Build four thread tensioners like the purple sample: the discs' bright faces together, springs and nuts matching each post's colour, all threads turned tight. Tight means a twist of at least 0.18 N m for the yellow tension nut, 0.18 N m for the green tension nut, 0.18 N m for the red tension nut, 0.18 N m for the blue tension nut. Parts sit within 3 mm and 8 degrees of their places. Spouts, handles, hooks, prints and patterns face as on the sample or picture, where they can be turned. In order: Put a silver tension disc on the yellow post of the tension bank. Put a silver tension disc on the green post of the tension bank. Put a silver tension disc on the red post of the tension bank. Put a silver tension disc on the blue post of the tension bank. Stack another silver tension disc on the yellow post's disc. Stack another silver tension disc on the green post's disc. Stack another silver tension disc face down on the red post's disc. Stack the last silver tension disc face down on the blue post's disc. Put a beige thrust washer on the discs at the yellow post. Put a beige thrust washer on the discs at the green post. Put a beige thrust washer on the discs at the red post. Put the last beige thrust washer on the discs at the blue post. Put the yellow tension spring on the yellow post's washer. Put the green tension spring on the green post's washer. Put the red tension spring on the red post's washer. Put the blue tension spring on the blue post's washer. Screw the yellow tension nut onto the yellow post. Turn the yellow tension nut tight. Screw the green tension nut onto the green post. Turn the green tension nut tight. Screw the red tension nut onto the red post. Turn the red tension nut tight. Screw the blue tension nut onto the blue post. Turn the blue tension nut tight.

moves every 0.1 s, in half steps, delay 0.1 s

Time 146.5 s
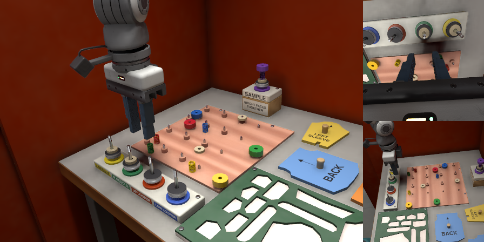C527 R479573387499600500430500571031e462440335

R578508559
R580512558
R581512560500500498500
R579510561
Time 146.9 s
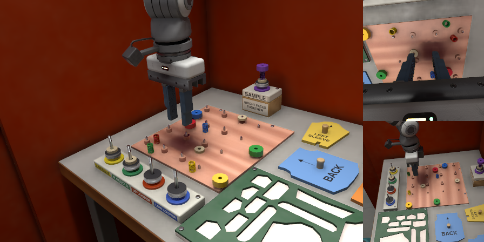C527 R497576401499600499430500571031e472449343

R579510561
R578510559
R578512559
R579512561
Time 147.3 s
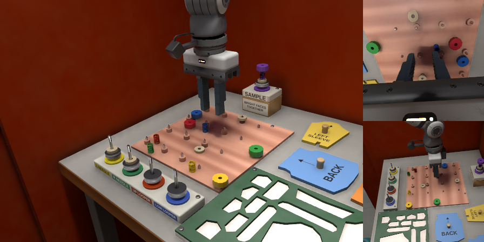C527 R514578414499600499430500571031e481461350

R573516556
R561524546
R542528532
R520526516
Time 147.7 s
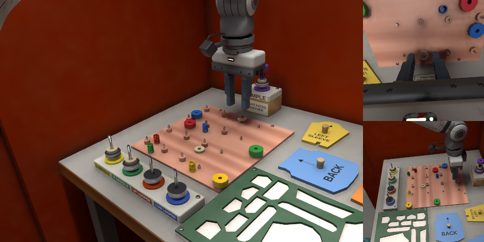C527 R527583424499600499430500571031e488476356

R505518505
R500508500
hold
hold
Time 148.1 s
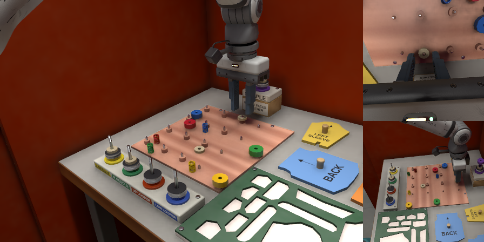C527 R528586425499600499430500571031e489478357

hold
R500502502
R500508502
R498516500
R498520500500502502500
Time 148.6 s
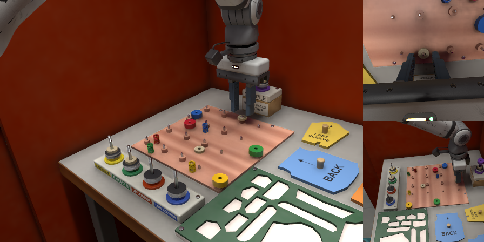C527 R528587425499600499430500571031e489479357

R500518500
R500512500
hold
hold
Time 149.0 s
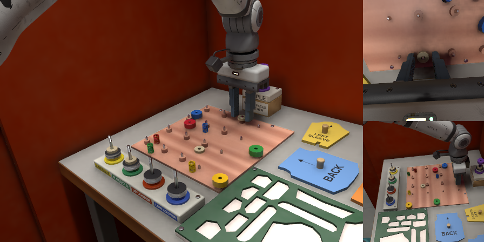C527 R528590425499600500430499572031e490481358

R500500498500498500482
hold
hold
hold
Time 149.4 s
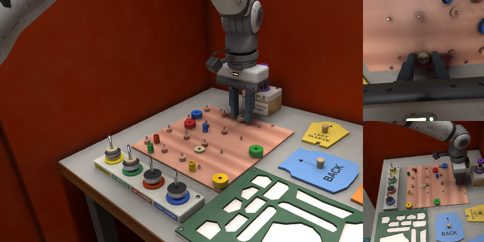C527 R528590425499600500430499571022e490481358

hold
hold
R500498500
R500490500
R500478500
